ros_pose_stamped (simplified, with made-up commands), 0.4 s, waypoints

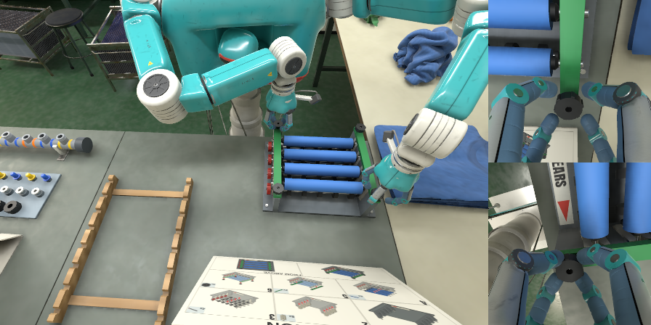R 286 87 878, 0 -1 -100, 50 -86 1, 20, tips 0 -17 122, 19 0 123, 0 17 123, -19 0 123. L 529 300 879, 1 -1 -100, -64 77 -1, 38, tips 0 25 123, 25 0 123, 0 -26 123, -26 0 123. Base. Camera 787 -21 1417, -56 0 -83, 5 100 -3
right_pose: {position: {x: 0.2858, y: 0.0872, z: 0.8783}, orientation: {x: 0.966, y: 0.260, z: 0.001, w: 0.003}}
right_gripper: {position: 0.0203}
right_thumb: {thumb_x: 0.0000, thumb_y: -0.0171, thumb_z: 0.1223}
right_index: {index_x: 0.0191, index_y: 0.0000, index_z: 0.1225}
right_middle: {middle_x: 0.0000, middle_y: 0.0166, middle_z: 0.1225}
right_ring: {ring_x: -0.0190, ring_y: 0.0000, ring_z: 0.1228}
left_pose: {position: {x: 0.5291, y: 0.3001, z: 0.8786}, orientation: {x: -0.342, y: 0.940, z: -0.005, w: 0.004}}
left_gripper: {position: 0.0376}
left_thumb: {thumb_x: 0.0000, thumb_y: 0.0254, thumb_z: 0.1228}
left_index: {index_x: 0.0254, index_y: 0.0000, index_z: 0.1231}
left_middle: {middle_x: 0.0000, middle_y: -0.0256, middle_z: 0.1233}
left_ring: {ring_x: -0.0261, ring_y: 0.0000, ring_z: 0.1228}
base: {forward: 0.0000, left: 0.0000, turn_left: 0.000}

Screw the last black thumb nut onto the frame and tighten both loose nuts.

right_pose: {position: {x: 0.2847, y: 0.0873, z: 0.8780}, orientation: {x: 0.953, y: 0.303, z: 0.004, w: 0.003}}
right_gripper: {position: 0.0239}
right_thumb: {thumb_x: 0.0000, thumb_y: -0.0200, thumb_z: 0.1224}
right_index: {index_x: 0.0215, index_y: 0.0000, index_z: 0.1228}
right_middle: {middle_x: 0.0000, middle_y: 0.0190, middle_z: 0.1227}
right_ring: {ring_x: -0.0214, ring_y: 0.0000, ring_z: 0.1229}
left_pose: {position: {x: 0.5285, y: 0.2999, z: 0.8791}, orientation: {x: -0.300, y: 0.954, z: -0.005, w: 0.003}}
left_gripper: {position: 0.0265}
left_thumb: {thumb_x: 0.0000, thumb_y: 0.0197, thumb_z: 0.1228}
left_index: {index_x: 0.0187, index_y: 0.0000, index_z: 0.1232}
left_middle: {middle_x: 0.0000, middle_y: -0.0184, middle_z: 0.1234}
left_ring: {ring_x: -0.0207, ring_y: 0.0000, ring_z: 0.1229}
base: {forward: 0.0000, left: 0.0000, turn_left: 0.001}
